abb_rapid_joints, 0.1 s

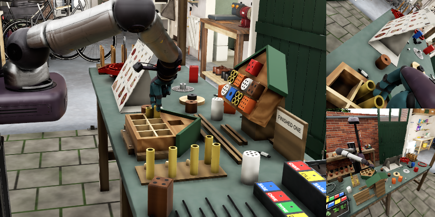R joints 36 70 65 104 -39 33 -57, 473 189 110, 1 2 -100, -1 100 2, 19, tips 15 28 125, 25 62 126, 7 62 126, -10 42 56, -22 42 51. Torso joints 785. Base. Camera 158 -1192 561, 23 92 -31, 97 -23 2
MoveAbsJ [36.3,70.2,65.0,103.5,-38.8,33.3,-57.2], vmax, fine, tool0;
g_MoveTo 18.6;
Set_thumb [15.3,28.4,124.7];
Set_index [24.6,61.6,125.6];
Set_middle [6.5,62.3,125.7];
Set_ring [-10.0,42.4,56.0];
Set_little [-22.0,41.8,50.7];
Set_torso [784.8];
Set_base [0.0,0.0,0.0];

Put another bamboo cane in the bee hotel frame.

MoveAbsJ [36.9,68.9,66.2,103.8,-37.9,34.3,-56.8], vmax, fine, tool0;
g_MoveTo 30.4;
Set_thumb [15.3,21.4,124.7];
Set_index [24.6,70.6,125.6];
Set_middle [6.5,71.4,125.7];
Set_ring [-10.0,41.4,57.0];
Set_little [-22.0,40.8,51.7];
